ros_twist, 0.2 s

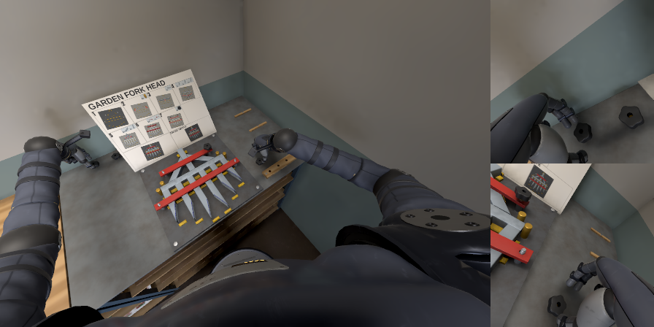R 515 -187 909, 0 0 -100, 98 18 0, 43, tips 15 18 125, 23 76 126, 7 76 125, -10 40 66, -21 39 60. L 670 534 898, 0 0 -100, -85 -52 0, 41, tips 15 -19 124, 24 -75 125, 6 -75 125, -10 -40 66, -21 -39 60. Base. Head -14 56. Camera 119 -18 1477, 54 -14 -83, -25 -97 0

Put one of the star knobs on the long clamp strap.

right_twist: {linear: {x: 0.000, y: 0.000, z: 0.000}, angular: {x: 0.00, y: 0.00, z: 0.00}}
right_gripper: {position: 0.043}
right_thumb: {thumb_x: 0.000, thumb_y: 0.000, thumb_z: 0.000}
right_index: {index_x: 0.000, index_y: 0.000, index_z: 0.000}
right_middle: {middle_x: 0.000, middle_y: 0.000, middle_z: 0.000}
right_ring: {ring_x: 0.000, ring_y: 0.000, ring_z: 0.000}
right_little: {little_x: 0.000, little_y: 0.000, little_z: 0.000}
left_twist: {linear: {x: 0.042, y: 0.020, z: -0.083}, angular: {x: -0.01, y: 0.01, z: -0.03}}
left_gripper: {position: 0.042}
left_thumb: {thumb_x: 0.000, thumb_y: 0.000, thumb_z: 0.000}
left_index: {index_x: 0.000, index_y: 0.000, index_z: 0.000}
left_middle: {middle_x: 0.000, middle_y: 0.000, middle_z: 0.000}
left_ring: {ring_x: 0.000, ring_y: 0.000, ring_z: 0.000}
left_little: {little_x: 0.000, little_y: 0.000, little_z: 0.000}
cmd_vel: {linear: {x: 0.000, y: 0.000}, angular: {z: 0.00}}
head: {pan: 0.00, tilt: 0.00}
